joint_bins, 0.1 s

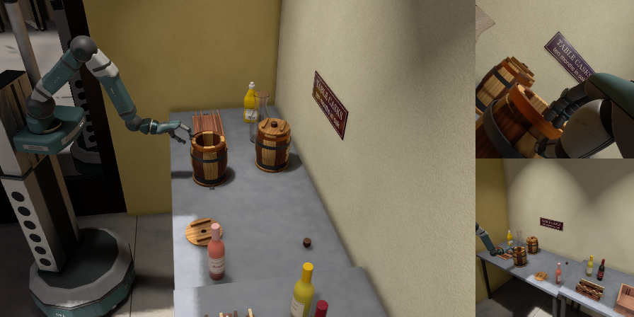R joints -8 38 124 -58 0, 653 95 204, 63 9 -77, 77 10 63, 25, tips 16 28 125, 23 67 126, 6 68 125. Torso joints 734. Base. Camera 1101 -1343 1169, -12 80 -58, 99 15 1

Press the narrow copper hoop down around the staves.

128 130 128 126 128 63 128 128 128 128 128 128 128 128 128 128 128 128 128
